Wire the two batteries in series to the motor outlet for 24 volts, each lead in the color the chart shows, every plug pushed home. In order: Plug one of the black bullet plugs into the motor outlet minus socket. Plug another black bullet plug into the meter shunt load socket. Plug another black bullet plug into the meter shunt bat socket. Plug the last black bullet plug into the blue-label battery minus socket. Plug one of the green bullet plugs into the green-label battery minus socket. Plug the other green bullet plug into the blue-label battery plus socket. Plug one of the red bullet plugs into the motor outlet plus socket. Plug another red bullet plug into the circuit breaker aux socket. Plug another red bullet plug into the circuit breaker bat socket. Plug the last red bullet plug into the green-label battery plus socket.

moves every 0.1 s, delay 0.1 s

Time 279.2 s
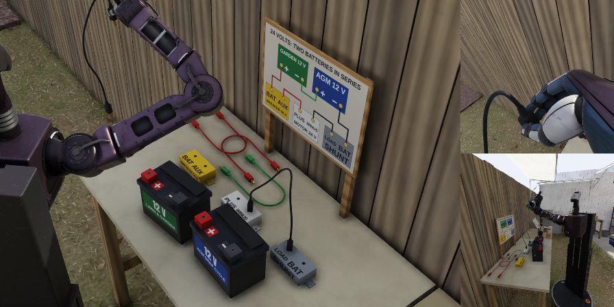C540 R425672605429553546555500584012t513526605i520551606m505551605r492536547l482535542e485685526

hold
hold
hold
hold
B499499498
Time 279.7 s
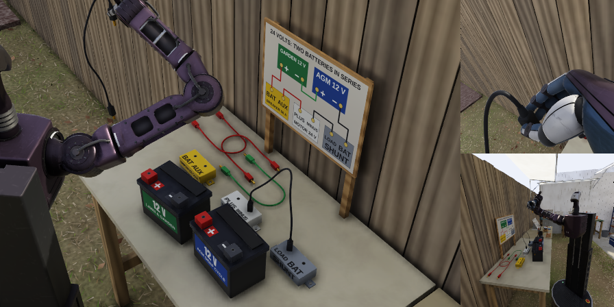C540 R425672605429553546555500584012t513526605i520551606m505551605r492536547l482535542e485685526

B495494488
B487485471
B479476453
Rt501517494 B474471444
B474471443
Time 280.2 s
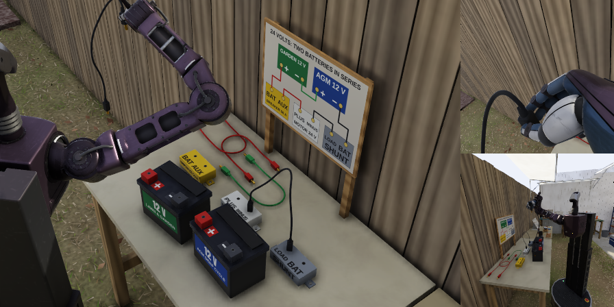C540 R437672596433553551561500579012t513526605i520551606m505551605r492536547l482535542e493685512

B478476451
B486484468
B493492484
B495491485
B490483470
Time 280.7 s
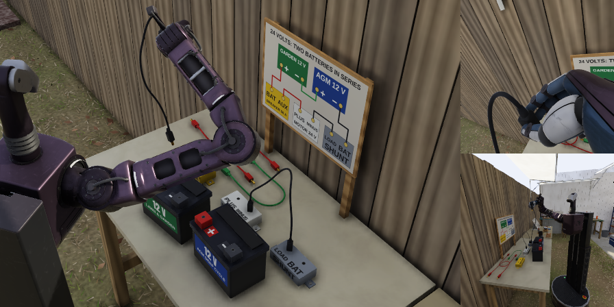C540 R461671572441553561572500570012t513526605i520551606m505551605r492536547l482535542e503685484

B483472453
B479467444
B480468445
B484474455
B491484473
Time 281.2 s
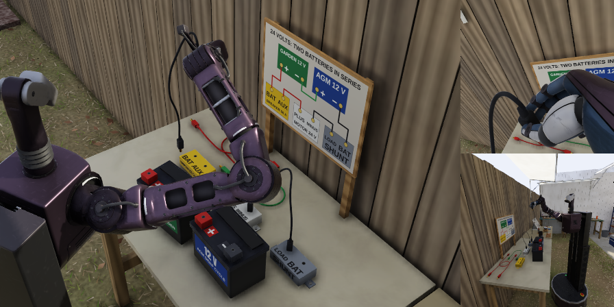C540 R486671546451552570582500557012t513526605i520551606m505551605r492536547l482535542e512685452

B496492486
B496488481
B492477464
B489467449
Rt502518493i498490496 B487463442
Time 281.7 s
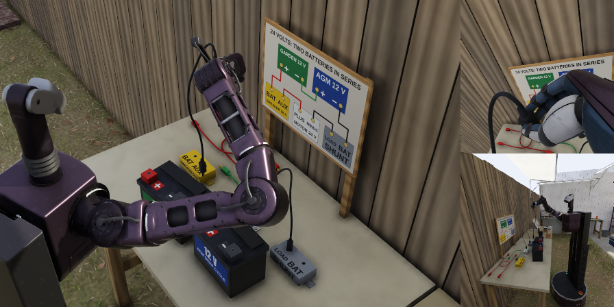C540 R497672534459554573587500549012t513526605i520551606m505551605r492536547l482535542e516685434

Rt502517494i498491497 B488465446
Rm500493497 B490473458
B495486477
hold
hold
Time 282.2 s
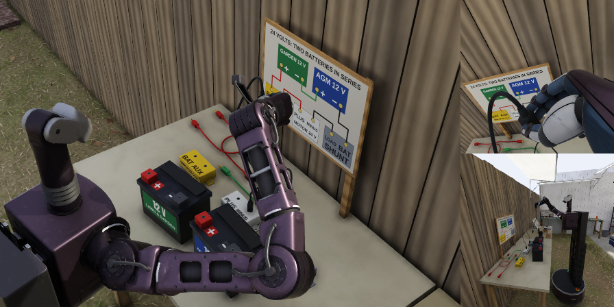C540 R519671500471553580594500535012t512526605i520551606m506551605r492536547l482535542e520685402

hold
hold
hold
hold
hold
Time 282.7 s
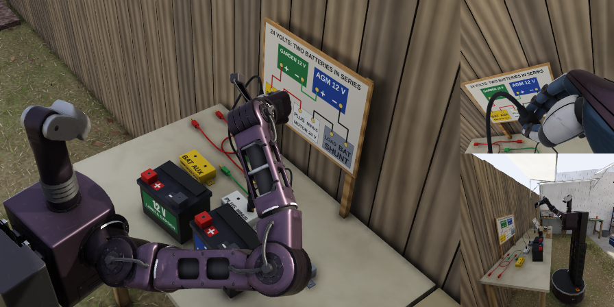C540 R518672502471553580594500534012t512526605i520551606m506551605r492536547l482535542e520685402

hold
hold
hold
hold
hold
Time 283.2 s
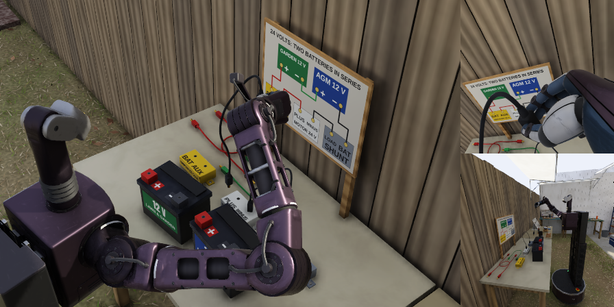C540 R518672501471553580594500534012t512526605i520551606m506551605r492536547l482535542e520685402

hold
hold
hold
hold
hold
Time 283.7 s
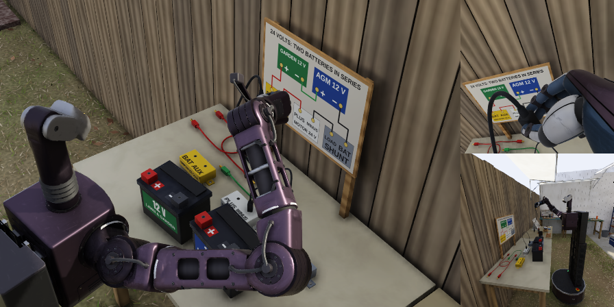C540 R518672501471553580594500534012t512526605i520551606m506551605r492536547l482535542e520685402

hold
hold
hold
hold
hold
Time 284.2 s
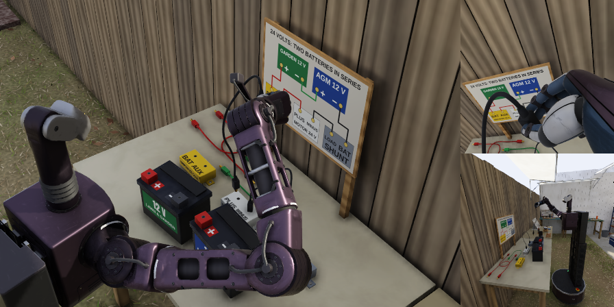C540 R518672501471553580594500534012t512526605i520551606m506551605r492536547l482535542e520685402

hold
hold
hold
hold
hold
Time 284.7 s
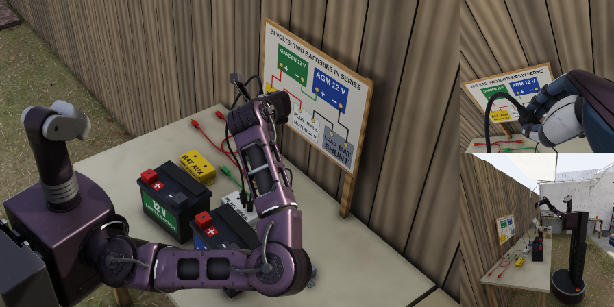C540 R518672501471553580594500534012t512526605i520551606m506551605r492536547l482535542e520685402

hold
hold
hold
hold
hold
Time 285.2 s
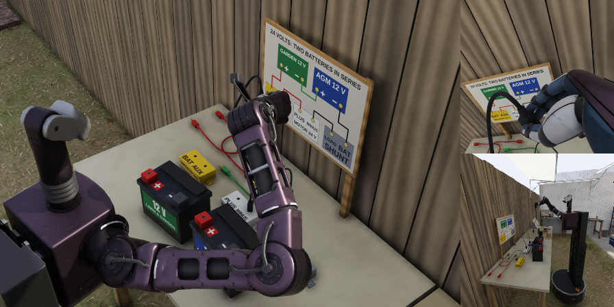C540 R518672501471553580594500534012t512526605i520551606m506551605r492536547l482535542e520685402

hold
hold
hold
hold
hold
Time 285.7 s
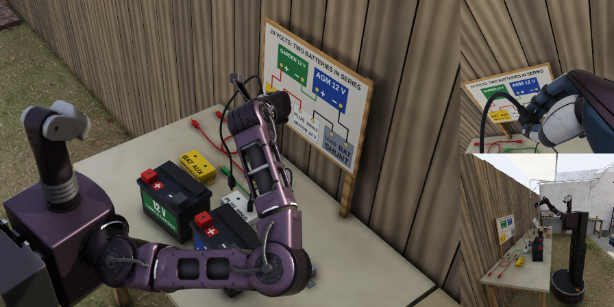C540 R518672501471553580594500534012t512526605i520551606m506551605r492536547l482535542e520685402

hold
hold
hold
hold
hold
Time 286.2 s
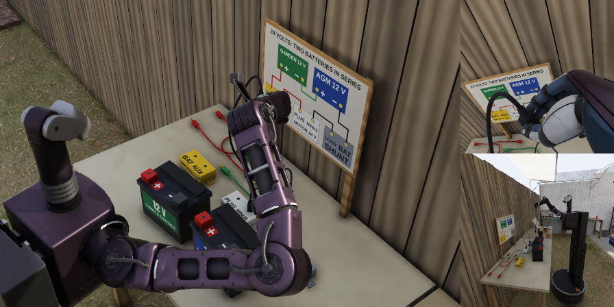C540 R518672501471553580594500534012t512526605i520551606m506551605r492536547l482535542e520685402

hold
hold
hold
hold
hold
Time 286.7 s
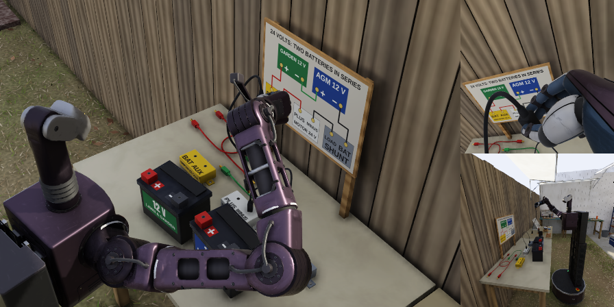C540 R518672501471553580594500534012t512526605i520551606m506551605r492536547l482535542e520685402

hold
hold
hold
hold
hold
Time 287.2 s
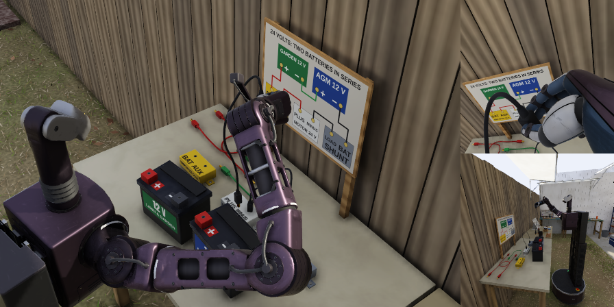C540 R518672501471553580594500534012t512526605i520551606m506551605r492536547l482535542e520685402

hold
hold
hold
hold
hold
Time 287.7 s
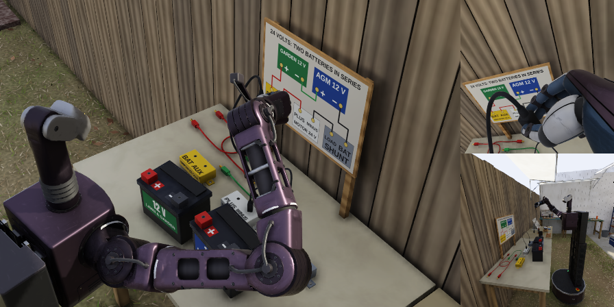C540 R518672501471553580594500534012t512526605i520551606m506551605r492536547l482535542e520685402

hold
hold
hold
hold
hold
